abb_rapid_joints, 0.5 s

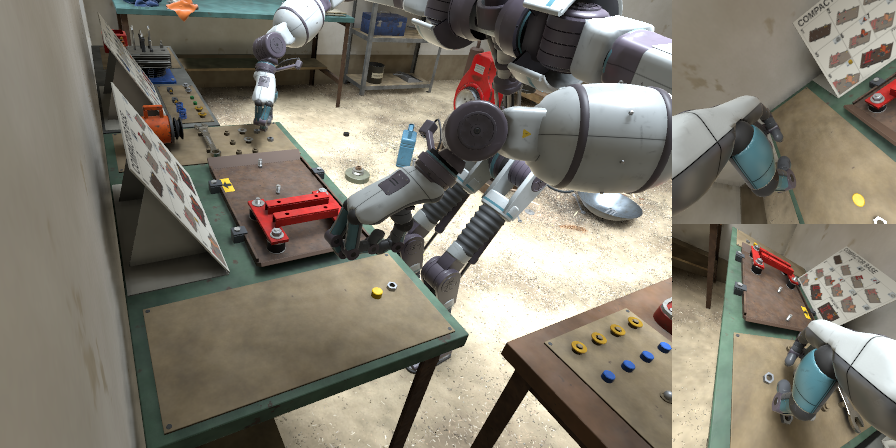R joints 119 86 -121 114 107 -35 -46, 538 -403 43, 0 0 -100, 53 85 0, 15, tips 24 33 133, 26 84 135, 9 54 93. L joints 108 83 -91 119 61 -52 42, 649 417 175, 0 0 -100, -100 9 0, 16, tips 24 -33 133, 26 -84 135, 9 -54 93. Torso joints 453. Base. Camera 979 856 608, -42 -70 -57, -89 44 12
T_ROB_R: MoveAbsJ [119.3,85.9,-120.7,114.3,106.8,-34.6,-46.4], vmax, fine, tool0;
T_ROB_R: g_MoveTo 15.3;
T_ROB_R: Set_thumb [24.5,33.3,133.2];
T_ROB_R: Set_index [25.9,83.8,135.3];
T_ROB_R: Set_middle [8.7,54.1,92.7];
T_ROB_L: MoveAbsJ [108.2,82.9,-91.5,119.3,60.9,-52.0,41.5], vmax, fine, tool0;
T_ROB_L: g_MoveTo 16.1;
T_ROB_L: Set_thumb [24.1,-32.6,132.9];
T_ROB_L: Set_index [25.9,-84.0,135.1];
T_ROB_L: Set_middle [8.5,-54.1,92.7];
Set_torso [452.9];
Set_base [0.0,0.0,0.0];

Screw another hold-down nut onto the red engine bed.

T_ROB_R: MoveAbsJ [117.1,85.1,-121.3,114.3,106.8,-32.7,-48.1], vmax, fine, tool0;
T_ROB_R: Set_thumb [24.5,33.6,133.2];
T_ROB_R: Set_middle [8.7,54.2,92.3];
T_ROB_L: g_MoveTo 15.7;
T_ROB_L: Set_thumb [24.1,-32.4,132.9];
T_ROB_L: Set_index [26.0,-84.0,135.0];
T_ROB_L: Set_middle [8.5,-53.9,92.2];
Set_base [0.0,0.1,0.0];
